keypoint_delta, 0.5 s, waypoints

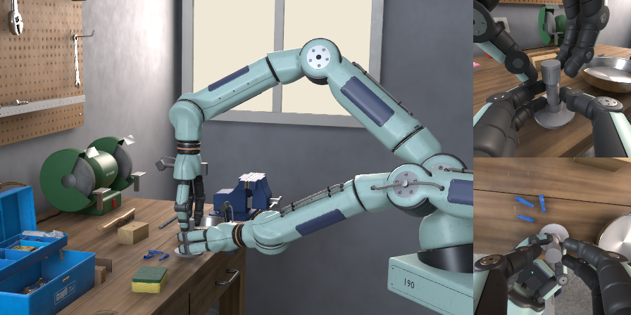R -117 483 1880, 0 100 -1, 23 1 97, 34, tips 0 -29 177, 15 28 178, -15 27 178. L -110 535 1876, -72 26 65, 67 0 74, 15, tips 0 20 176, 15 -16 178, -15 -19 177. Camera 573, 0 17 99, 100 -2 0

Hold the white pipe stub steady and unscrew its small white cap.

R498500502468500530532500469t500503500i500497500m500497500 L499500499491499490510499512t500474488i500519491m500524490
